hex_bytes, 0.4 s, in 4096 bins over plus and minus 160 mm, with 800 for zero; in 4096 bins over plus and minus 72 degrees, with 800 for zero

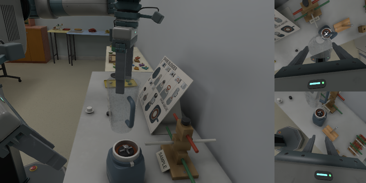R -156 277 277, 34 87 37, 73 0 -68, 44. L -28 208 522, -1 100 1, -14 0 -99, 106. Base. Camera 550, 3 42 91, 100 -6 0

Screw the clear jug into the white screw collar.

7FD8027FF800800800A778A39B99198078057A8379800800800
